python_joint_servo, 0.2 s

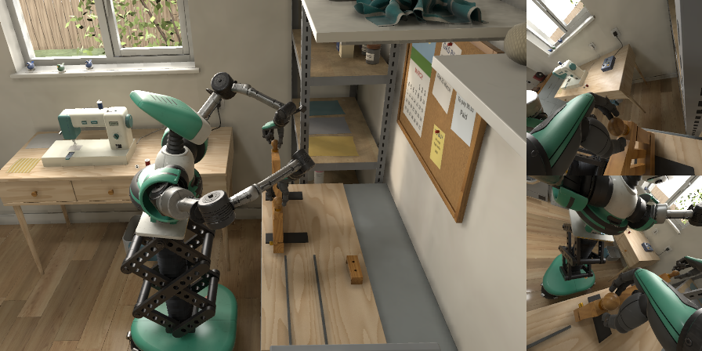R joints 124 47 -100 84 143 -103 -89, 445 -182 255, 0 -1 -100, -69 72 -1, 41, tips 15 19 125, 24 75 126, 6 75 126, -10 40 66, -22 39 59. L joints 152 33 -136 95 122 -115 164, 442 268 251, 0 0 -100, 59 -81 0, 41, tips 15 -19 124, 24 -75 126, 7 -75 126, -10 -40 66, -21 -39 59. Torso joints 220. Base. Camera 426 -1531 1185, -2 85 -52, 100 1 -3
right.servo_j([2.158, 0.827, -1.742, 1.475, 2.499, -1.790, -1.547])
right.gripper.move(0.041)
right.move_thumb(0.015, 0.019, 0.125)
right.move_index(0.024, 0.075, 0.126)
right.move_middle(0.006, 0.075, 0.126)
right.move_ring(-0.010, 0.040, 0.066)
right.move_little(-0.022, 0.039, 0.059)
left.servo_j([2.647, 0.584, -2.373, 1.653, 2.129, -2.011, 2.869])
left.gripper.move(0.041)
left.move_thumb(0.015, -0.019, 0.124)
left.move_index(0.024, -0.075, 0.126)
left.move_middle(0.007, -0.075, 0.126)
left.move_ring(-0.010, -0.040, 0.066)
left.move_little(-0.021, -0.039, 0.059)
torso.move(0.220)
base.move(0.000, 0.000, 0.000)

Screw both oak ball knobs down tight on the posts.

right.servo_j([2.161, 0.841, -1.742, 1.487, 2.498, -1.769, -1.516])
right.gripper.move(0.034)
right.move_thumb(0.015, 0.024, 0.125)
right.move_index(0.024, 0.070, 0.126)
right.move_middle(0.006, 0.070, 0.126)
right.move_ring(-0.010, 0.040, 0.065)
left.servo_j([2.650, 0.588, -2.368, 1.663, 2.113, -2.009, 2.845])
left.gripper.move(0.035)
left.move_thumb(0.015, -0.023, 0.124)
left.move_index(0.024, -0.070, 0.126)
left.move_middle(0.007, -0.071, 0.126)
